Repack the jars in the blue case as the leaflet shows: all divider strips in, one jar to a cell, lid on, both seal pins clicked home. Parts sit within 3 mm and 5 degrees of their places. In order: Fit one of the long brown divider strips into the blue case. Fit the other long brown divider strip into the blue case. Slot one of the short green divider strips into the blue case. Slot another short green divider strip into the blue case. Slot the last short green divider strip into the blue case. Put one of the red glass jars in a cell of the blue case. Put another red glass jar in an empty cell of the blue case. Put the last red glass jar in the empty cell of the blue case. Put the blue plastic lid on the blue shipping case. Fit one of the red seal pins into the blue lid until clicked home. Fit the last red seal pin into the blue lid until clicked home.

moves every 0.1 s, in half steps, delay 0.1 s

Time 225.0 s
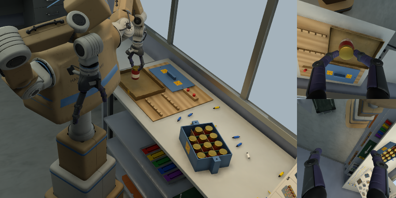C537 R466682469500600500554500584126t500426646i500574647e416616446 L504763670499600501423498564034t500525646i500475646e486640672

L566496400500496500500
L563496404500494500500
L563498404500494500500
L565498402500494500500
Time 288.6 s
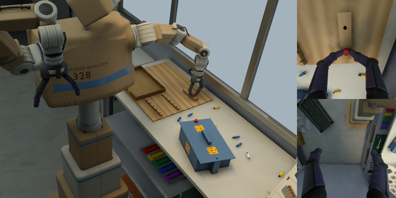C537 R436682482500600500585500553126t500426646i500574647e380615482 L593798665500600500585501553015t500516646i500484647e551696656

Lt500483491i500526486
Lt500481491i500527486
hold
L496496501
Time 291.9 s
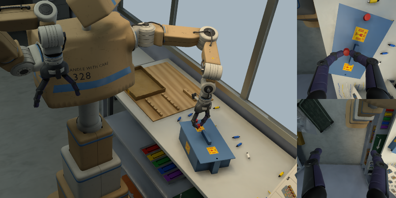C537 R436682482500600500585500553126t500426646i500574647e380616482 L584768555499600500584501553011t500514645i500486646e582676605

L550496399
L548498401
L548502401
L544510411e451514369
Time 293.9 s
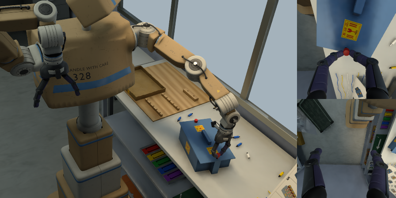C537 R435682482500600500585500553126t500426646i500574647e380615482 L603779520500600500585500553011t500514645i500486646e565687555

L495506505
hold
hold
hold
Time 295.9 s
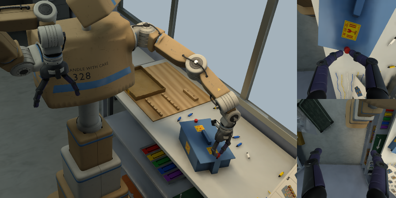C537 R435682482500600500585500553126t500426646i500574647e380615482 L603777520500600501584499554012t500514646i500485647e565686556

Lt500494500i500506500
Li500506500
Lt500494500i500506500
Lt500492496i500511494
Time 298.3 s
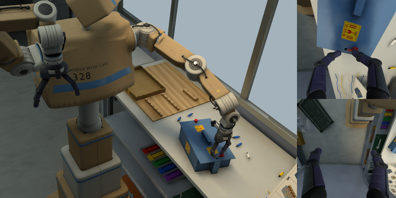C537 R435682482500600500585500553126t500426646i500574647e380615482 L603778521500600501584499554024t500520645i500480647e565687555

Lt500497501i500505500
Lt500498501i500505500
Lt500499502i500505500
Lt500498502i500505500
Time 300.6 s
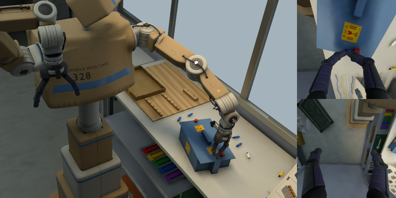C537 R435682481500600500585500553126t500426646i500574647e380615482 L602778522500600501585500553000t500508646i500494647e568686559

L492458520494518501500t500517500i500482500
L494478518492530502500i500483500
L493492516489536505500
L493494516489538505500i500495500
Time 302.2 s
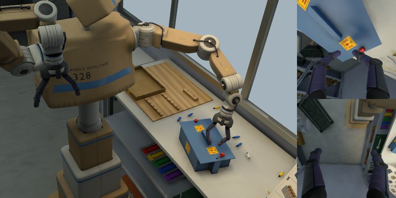C537 R436682482500600500585500553126t500426646i500574647e380615482 L599773535481596479591509459030t500524646i500477646e581678588

L494496520488536503500
L494496520488538503500
L494496520488536503500
L494496520488536503500
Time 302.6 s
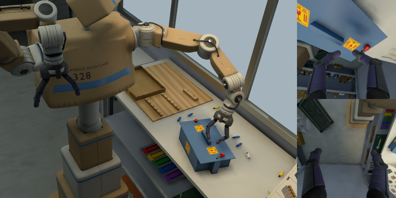C537 R436682482500600500585500553126t500426646i500574647e380615482 L598773539472593477574506433030t500524646i500477646e581678590

L494496520490538502500
L494496518490536502500
L495496515490530502500
L495496513492526502500
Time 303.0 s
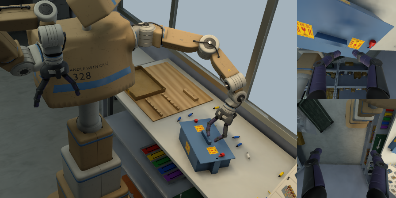C537 R436682482500600500585500553126t500426646i500574647e380615482 L597772543465591478555501417030t500524646i500477646e581678588

L496496509496518501500e495514479
L495496505498510500500
hold
hold
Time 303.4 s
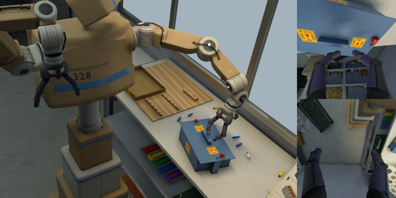C537 R436682482500600500585500553126t500426646i500574647e380615482 L597772544462590479547499412030t500524646i500477646e580680586

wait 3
L496496499
hold
L498496498
hold
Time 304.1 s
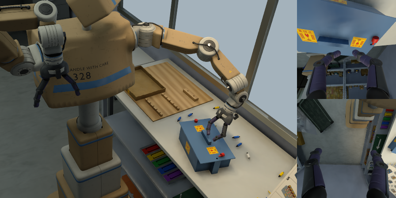C537 R436682482500600500585500553126t500426646i500574647e380615482 L597772544462590479547499412030t500524646i500477646e580680586

L496498501
hold
B505500500
B514500500
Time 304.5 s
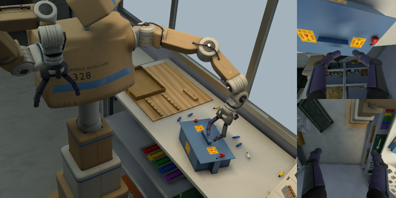C537 R436682482500600500585500553126t500426646i500574647e380615482 L597773544462590479547499412030t500524646i500477646e580680586

B524500500
B531500500
B535500500
B535500501
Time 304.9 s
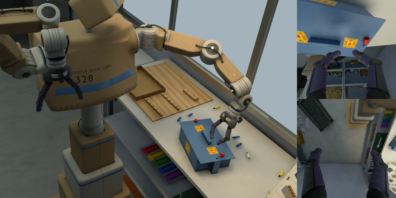C537 R441682473500600500585500553126t500426646i500574647e387615472 L603773535462590479547499412030t500524646i500477646e587680574

B531500501
B524500500
B513500500
hold
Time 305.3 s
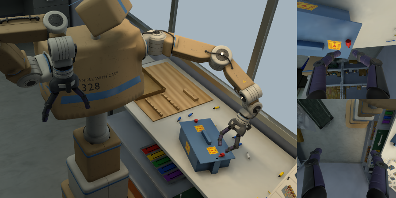C537 R448682463500600500584500553126t500426646i500574647e392615464 L609773525462590479547500412030t500524646i500477646e592680568

hold
hold
hold
hold
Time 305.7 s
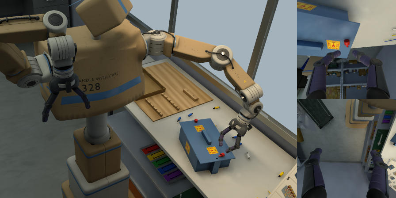C537 R447682463500600500584500554126t500426646i500574647e392615463 L609772525462590479547499412030t500524646i500477646e592680567

hold
hold
hold
hold
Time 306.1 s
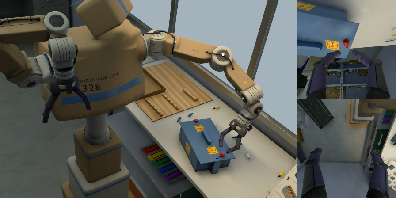C537 R448682463500600500584500554126t500426646i500574647e392615463 L609773525462590479547499412030t500524646i500477646e592680567

hold
L496520499500498500500
L495544497500496502500
L494548499
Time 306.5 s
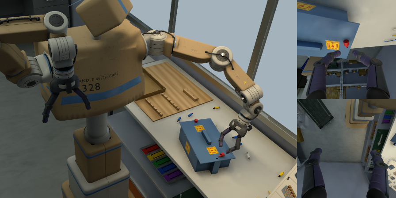C537 R448682463500600500584500554126t500426646i500574647e392615463 L609774525462590479548499412030t500524646i500477646e592681566

L496536501500498500500
L496518501
L496504501
hold
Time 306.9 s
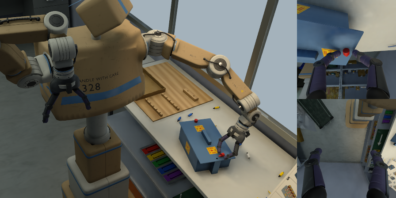C537 R448682463500600500584500554126t500426646i500574647e392615463 L609783525461590479549500413030t500524646i500477646e590688563

Lt500496500i500504500
hold
Lt500496500i500504500
Lt500501500i500504500
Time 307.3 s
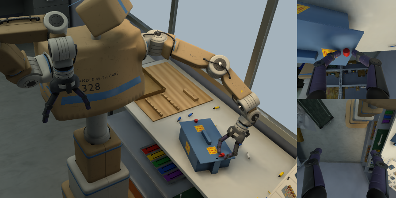C537 R448682463500600500584500554126t500426646i500574647e392615463 L609783525462590479549500413026t500521646i500479646e590688563

Li500504500
Li500504500
Li500504500
Li500504500
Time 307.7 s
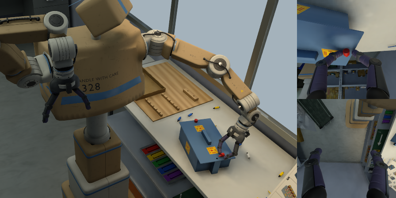C537 R448682463500600500584500554126t500426646i500574647e392615463 L609783525462590479549500413022t500522646i500484646e590688563

Li500504500
Li500501500
Lt500493498i500509497
Lt500485495i500519491
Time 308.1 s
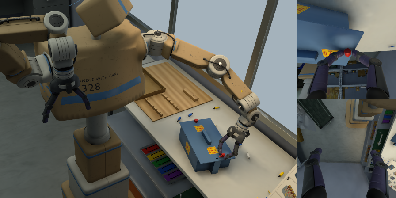C537 R448682463500600500584500554126t500426646i500574647e392615463 L609783525462590479549500413018t500522646i500487646e590688563

Lt500480492i500526486
Lt500483494i500520490
Lt500490497i500513495
Lt500494498i500508497
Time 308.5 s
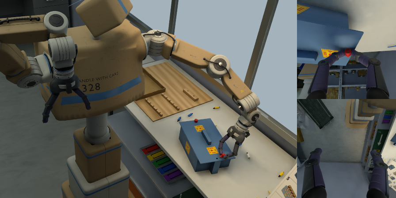C537 R448682463500600500584500554126t500426646i500574647e392615463 L609783525462590478549500413012t500519645i500490645e590688563

hold
Li500509496
hold
L494492501
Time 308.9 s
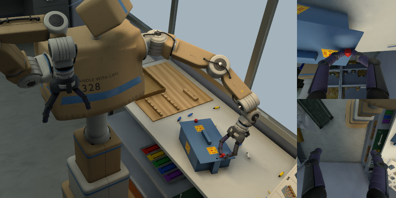C537 R448682463500600500584500554126t500426646i500574647e392615463 L609783525462590478549500413013t500519645i500489645e590688563

L492470500501500496500
L487450499500502492500
L485460499500508482500t500493497i500511495
L488480501502514473500
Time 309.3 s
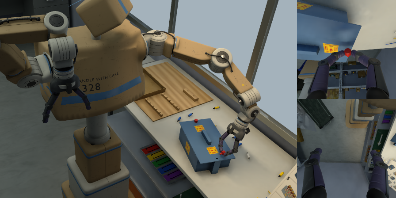C537 R448682463500600500584500554126t500426646i500574647e392615463 L608777524466592479548498413013t500519645i500489645e592683568

L489490498501518467500t500494498i500509496
L489494498501516467500
L489496498501516465500
L489496498501516465500t500492498i500510496
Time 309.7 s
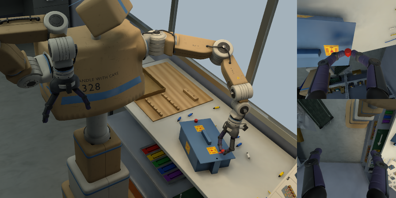C537 R448682463500600500584500554126t500426646i500574647e392615463 L607776524486597483536489407013t500519645i500489645e594677576

L490496500501516465500
L490496500501516465500
L490496500501516465500
L489498498503516465500
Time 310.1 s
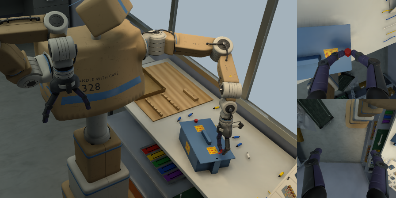C537 R448682463500600500584500554126t500426646i500574647e392615463 L606776524512598484519482404013t500519646i500489645e594675580

L489498498503516465500
L488500501501516465500
L488500501500516463500e499518486
L488500501501516465500
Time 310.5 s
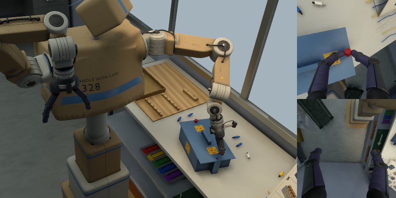C537 R448682463500600500584500554126t500426646i500574647e392615463 L605776523531593483505480402013t500519646i500489645e594676578

L487500499501516465500t500492497i500512495
L489500498500516463500i500511496
L489500498500516463500t500491496i500513494e492530465
L490502500503516465500t500492497i500511495e491540469
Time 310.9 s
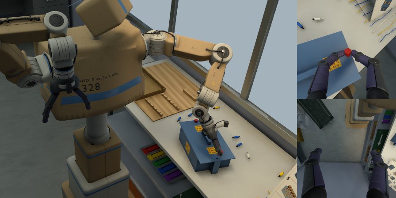C537 R448682463500600500584500554126t500426646i500574647e392615463 L604776523554581478487482403013t500518645i500489645e593682572

L490502500503516465500t500491497i500514494
L490502500501516465500t500489496i500516492
L490502500500518463500t500491497i500514494
L490500500500516463500t500489496i500516493
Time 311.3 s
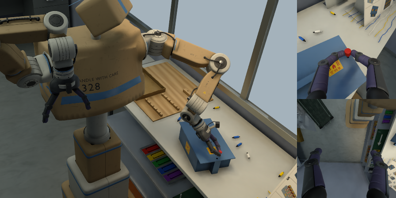C537 R448682463500600500584500554126t500426646i500574647e392615463 L602777523569566471471489405012t500518645i500489645e590691565

L490502500501516465500t500487495i500519491e477576507
L490502502501516465500t500485494i500521489e479562509
L492500502500512469500t500483493i500523488
L492500502499510478500i500524487
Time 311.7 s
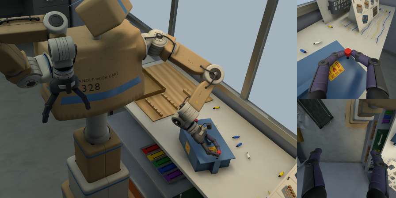C537 R448682463500600500584500554126t500426646i500574647e392615463 L601777522579549464460498409012t500518645i500490645e585704567

L494498501499506486500t500485494i500521489
L496498501500504490500t500491497i500513494
Lt500494498i500510496
hold
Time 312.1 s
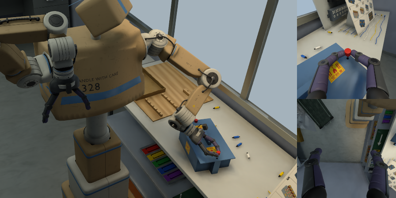C537 R448682463500600500584500554126t500426646i500574647e392615463 L601777522581543461456501410012t500518645i500490645e584706566

hold
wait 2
L500496502
hold
hold
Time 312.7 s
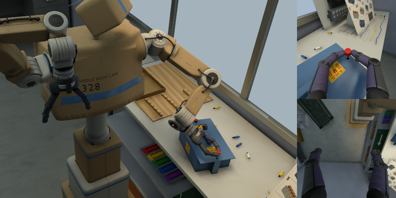C537 R448682463500600500584500554126t500426646i500574647e392615463 L601777522581543461456501410013t500519646i500489645e584706565

hold
L498506502
L498514502
L498512500
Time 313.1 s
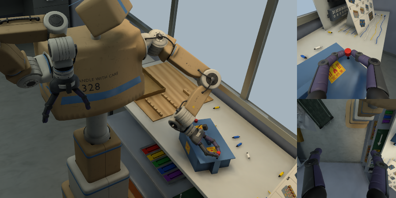C537 R448682463500600500584500554126t500426646i500574647e392615463 L601779522581543461456501410013t500519646i500489645e583707563

L498508500
L498506502
L498504502
hold
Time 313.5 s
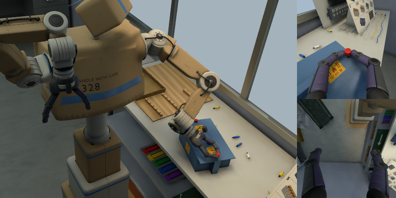C537 R448682463500600500584500554126t500426646i500574647e392615463 L601781522581543461456501410013t500519646i500489645e582707562

hold
hold
L498500502
L498502502
L498502502t500492497
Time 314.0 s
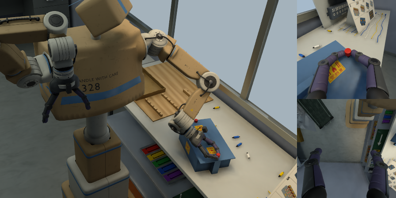C537 R448682463500600500584500554126t500426646i500574647e392615463 L601782522581543461456500410012t500519646i500490645e582707560

L497504503
L496506501t500490496i500513494
L498506500t500488496i500516493
Lt500486495i500519491
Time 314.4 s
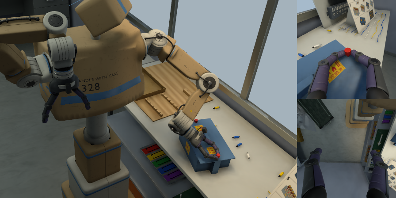C537 R447682463500600500584500554126t500426646i500574647e392615463 L601782522581543461456500410012t500518645i500490645e582708560

Lt500485494i500521489
Lt500483493i500524488
Lt500482493i500525487
L497498503
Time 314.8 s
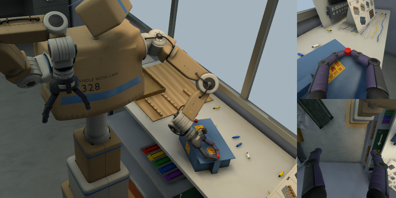C537 R448682463500600500584500554126t500426646i500574647e392615463 L601783522581543461456500410011t500518645i500490645e581708559

L495498503t500482492
L495498503
hold
L497496503t500487495i500519491
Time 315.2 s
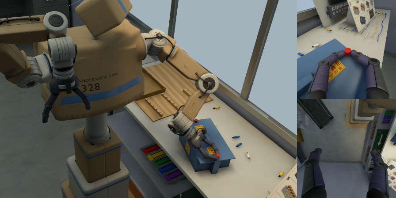C537 R448682463500600500584500554126t500426646i500574647e392615463 L601783522581543461456501410011t500518645i500490645e581708559

Lt500495498i500507497
Lt500501500i500499500
Lt500503500i500497500
Lt500505500i500495500
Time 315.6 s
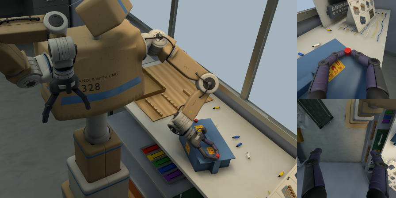C537 R448682463500600500584500554126t500426646i500574647e392615463 L601783522581543461456501410013t500519646i500489646e581708560

Lt500507500i500489500
Lt500505500i500490501
Lt500500501
L498494500
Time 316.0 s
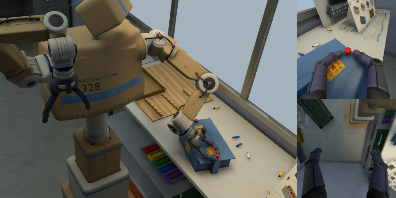C537 R448682463500600500584500554126t500426646i500574647e392615463 L601783523581543461456501410028t500526646i500481646e581708560

L498482500502498508500t500498500
L500470500503494516500
L500472498505490525500e530456526
L500482498507486531500e529452518
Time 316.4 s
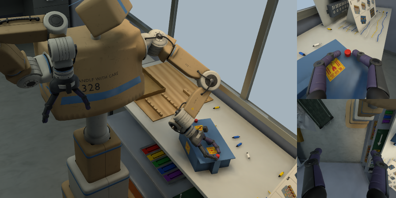C537 R448682463500600500584500554126t500426646i500574647e392615463 L601780522579550464459499409029t500524646i500478646e585703564

L499488496506486536500e523448511
L500490498508486537500e521448510
L502488498508486537500
L502486498508484537500
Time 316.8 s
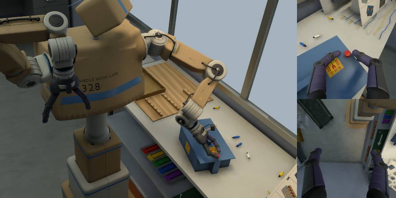C537 R448682463500600500584500554126t500426646i500574647e392616463 L601779522569567473468495405030t500524646i500477646e589696566

L502490498508486537500
L502490498508486537500
L502490498508486537500
L502490498508484535500
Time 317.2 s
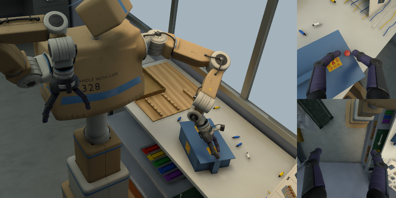C537 R448682463500600500584500554126t500426646i500574647e392615463 L601778522549586485481493402030t500524646i500477646e592686571

L503490497508484537500e503474497
L503492497508486537500
L503490497506486538500
L502492498506486536500
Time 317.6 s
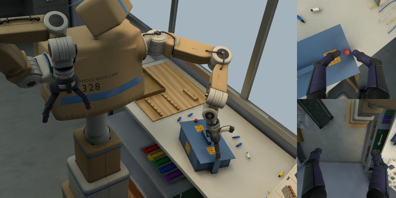C537 R448682463500600500584500554126t500426646i500574647e392615463 L602777521529596493492495400030t500524646i500477646e592683571

L502492500507486533500
L500492500506488529500
L500492498505492522500
L498494498503496512500
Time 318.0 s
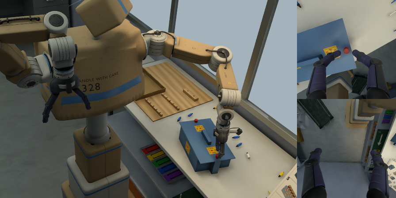C537 R448682463500600500584500554126t500426646i500574647e392615463 L602776521506600499503498400030t500524646i500477646e592682569

L498496500501498504500
hold
hold
hold
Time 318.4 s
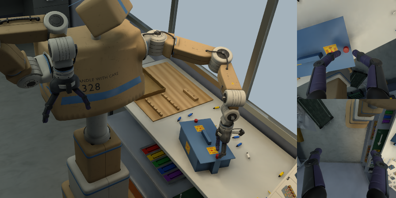C537 R448682463500600500584500554126t500426646i500574647e392615463 L602776521500600500505500400030t500524646i500477646e592682567

Lt500495500i500505500
hold
L496496501
Lt500495500i500505500
Li500505500
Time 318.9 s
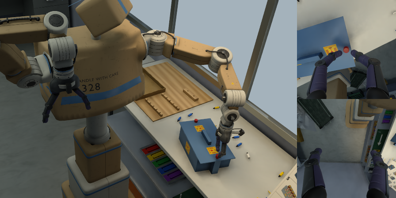C537 R448682463500600500584500554126t500426646i500574647e392615463 L602776521500600500505500400021t500519646i500482646e592682567

Lt500496500
Lt500495500i500505500
Li500505500
Lt500495500i500505500
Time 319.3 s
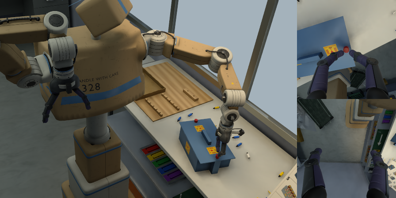C537 R448682463500600500584500554126t500426646i500574647e392615463 L602776521500600500505500400010t500513646i500487647e592682567

Lt500495500i500505500
Li500505500
Lt500495500i500505500
L496498501t500497499i500506498
